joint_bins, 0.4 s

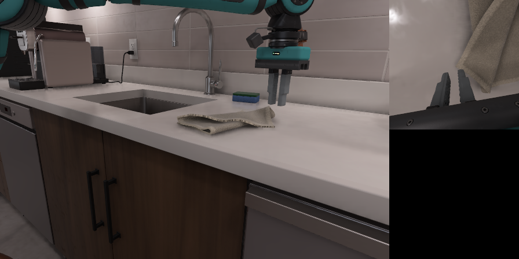R joints 41 28 64 0 88 -29, 723 -566 942, 0 0 -100, 20 98 0, 16. Camera 129 -778 1041, 76 59 -28, 62 -79 2

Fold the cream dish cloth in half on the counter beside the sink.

126 128 133 128 123 128 73
